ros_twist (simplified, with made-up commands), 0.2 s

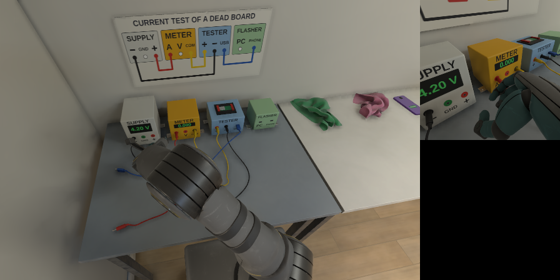R 547 268 95, 58 47 -67, 58 -81 -7, 11, tips 15 22 91, 14 57 92, 5 36 62. Base. Camera 16 145 699, 65 -12 -75, -18 -98 0

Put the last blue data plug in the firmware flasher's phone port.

twist: {linear: {x: -0.083, y: 0.190, z: -0.076}, angular: {x: 0.08, y: -0.24, z: 1.11}}
gripper: {position: 0.011}
thumb: {thumb_x: 0.000, thumb_y: 0.000, thumb_z: 0.000}
index: {index_x: 0.000, index_y: 0.000, index_z: 0.000}
middle: {middle_x: 0.000, middle_y: 0.000, middle_z: 0.000}
cmd_vel: {linear: {x: 0.000, y: 0.000}, angular: {z: 0.00}}
